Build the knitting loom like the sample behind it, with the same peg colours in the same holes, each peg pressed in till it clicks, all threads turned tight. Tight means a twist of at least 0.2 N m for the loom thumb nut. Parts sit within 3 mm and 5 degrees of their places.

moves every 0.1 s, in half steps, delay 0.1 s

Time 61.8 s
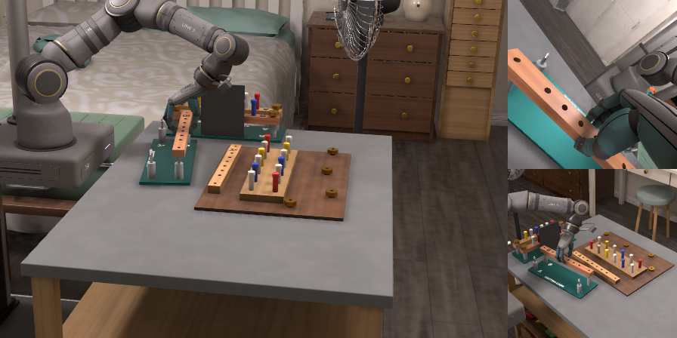C520 R461646711499600503400499500022t513521604i518555605m503556605e425586757

R501514498
R501516498
R501514498
R498514499
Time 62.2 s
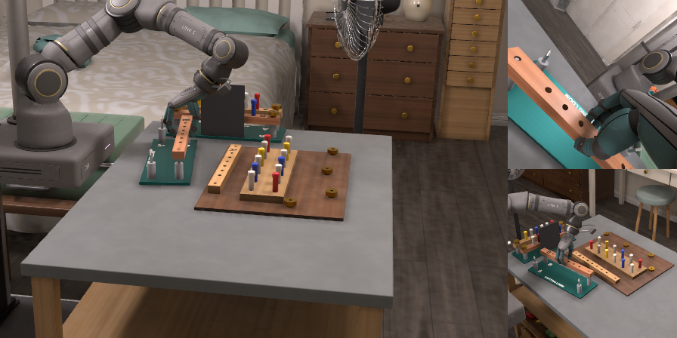C520 R461648711499600502400499500022t513521604i518555605m503556605e425586757

R498514499
R501514498
R501510498
R501506498
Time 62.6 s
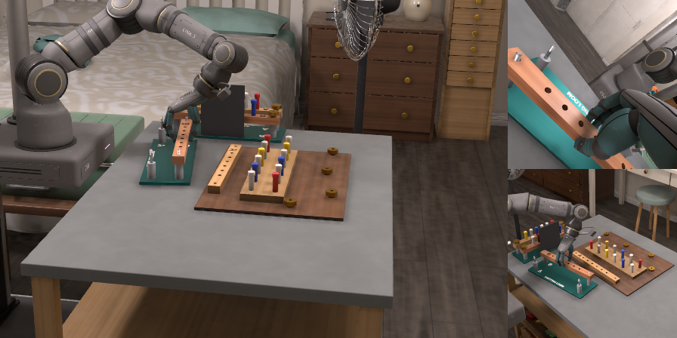C520 R461651711499600502400499500022t513521604i518555605m503556605e426587757

hold
R501498498
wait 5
Rt500507498i499495499m500497499
R498498499t500503500i500498500m500499500
R498496499t500499500i500501500m500501500
R501492498t500499500
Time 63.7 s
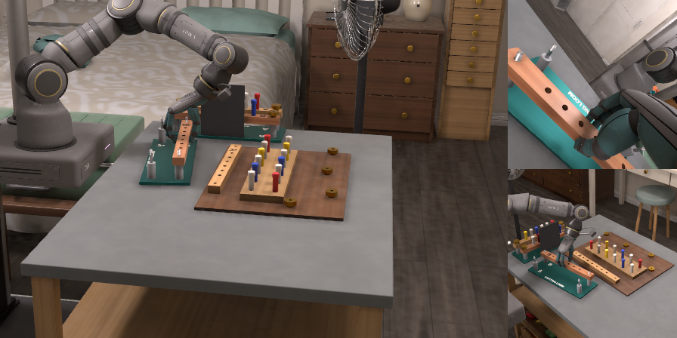C520 R461651711499600502400499500023t513520604i518556606m503556606e426587757

R504484497499498502500t500499500i500502500m500502500
R507474495500494500500t500498500i500503500m500503500
R510476494500484500500t500497500i500504500m500504500
R511482492500472500500
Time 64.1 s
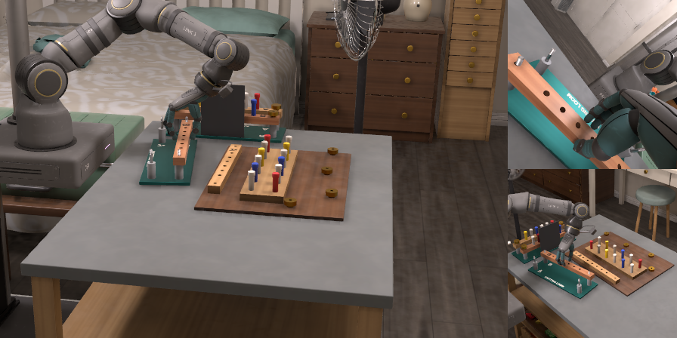C520 R462648711499600501400499498028t513519605i518559606m503559606e426587757

R512490493500462500500t500499500i500503500m500502500
R513494491500454500500
R513496491500452500500i500501500
R514496489500450500500
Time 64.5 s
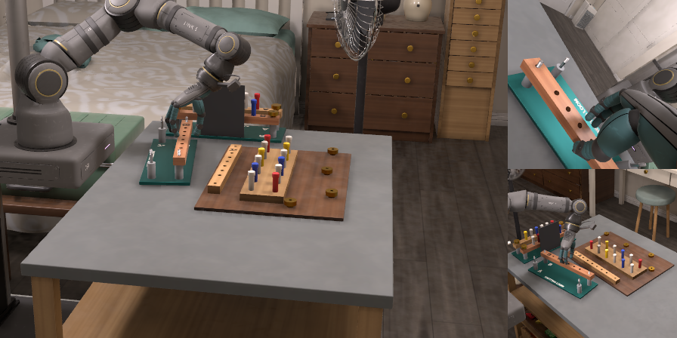C520 R464646709499600501403499477032t512517605i518562606m503561606e424586758

R514496489500450500500
R514496489500450500500
R514496489500450500500
R515496492500450500500
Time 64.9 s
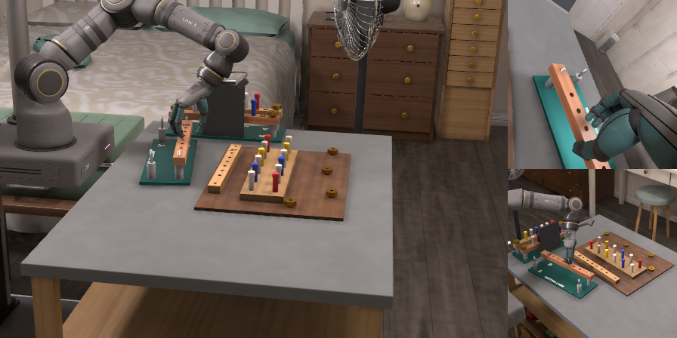C520 R466646708498600501413499450032t512517605i518562606m503561606e422584760

R513496491500450500500
R514496489500450500500
R514496489500450500500
R514496489501450498500
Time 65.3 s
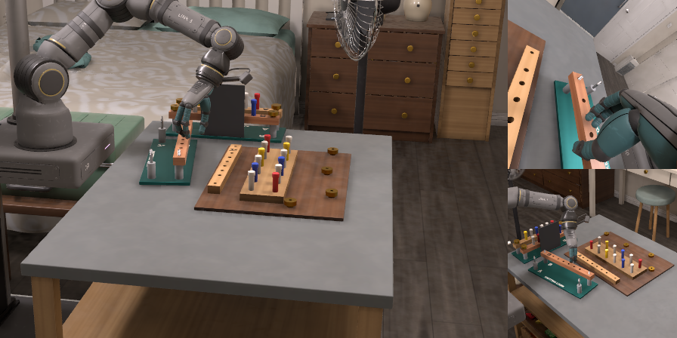C520 R468645706498600500431499428032t512517605i518562606m503561606e418581762

R516496490501450498500
R514498489500450500500
R516498490500450500500
R514498489500450500500
